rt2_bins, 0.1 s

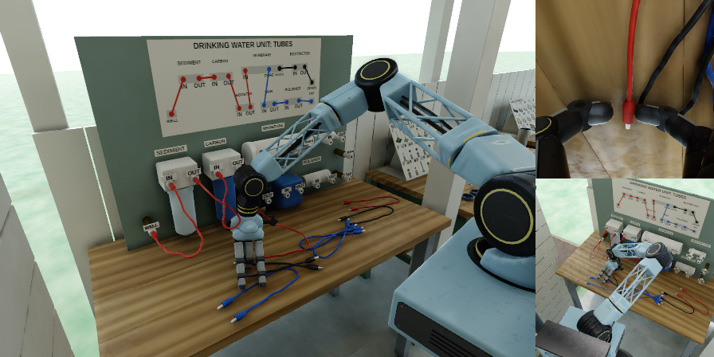R 678 187 8, 5 11 -99, -91 42 0, 25, tips 0 -26 158, 30 125 157, 0 22 159, -30 125 157. Base. Camera 8 627 636, 71 -58 -39, -64 -76 -3

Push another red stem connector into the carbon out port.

0 128 128 135 128 128 128 204 128 128 128 128 128 128 128 129 129 128 128 128 128 128 128
